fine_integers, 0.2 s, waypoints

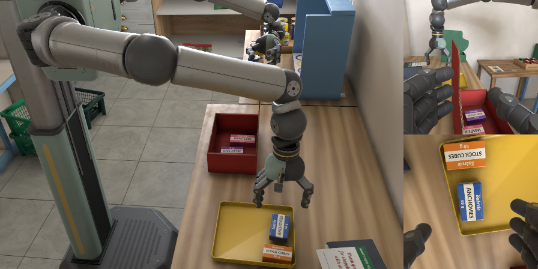R 648 -356 929, 1 0 -100, -99 13 -1, 92, tips 0 -56 145, 23 54 147, 0 54 147, -23 54 147. L 589 185 1065, -23 -97 1, -97 23 -1, 39, tips 0 29 145, 23 -28 146, 0 -28 147, -23 -28 147. Base. Camera 573 -1073 1642, -13 80 -58, 99 13 -5
64786,-35607,92854,-20669,23574,-44,9183,0,-5598,14479,2303,5356,14702,0,5355,14711,-2303,5361,14709,58920,18508,106511,10299,-13093,10449,3926,0,2904,14457,2303,-2823,14627,0,-2792,14679,-2303,-2762,14670,0,0,0

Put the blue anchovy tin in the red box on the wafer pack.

64772,-35131,90145,-20685,23579,-30,7892,0,-4729,14479,2303,4686,14646,0,4686,14655,-2303,4691,14653,58920,18514,106502,10302,-13092,10450,3963,0,2917,14421,2303,-2830,14621,0,-2812,14685,-2303,-2752,14676,12,8,0
